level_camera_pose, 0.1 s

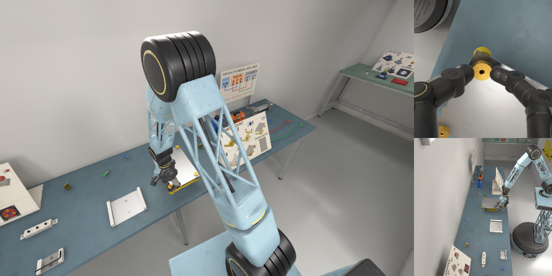R -206 803 493, 0 100 0, -85 0 52, 20, tips 0 -24 175, 30 100 175, 0 20 177, -30 102 174. Base. Camera 928, 0 68 74, 100 0 0
R449701373500600500415500552020t500500500i500500500m500500500r500500500 B500500500

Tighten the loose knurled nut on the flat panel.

R448701373500600500451500587005t500511496m500485495r500506496
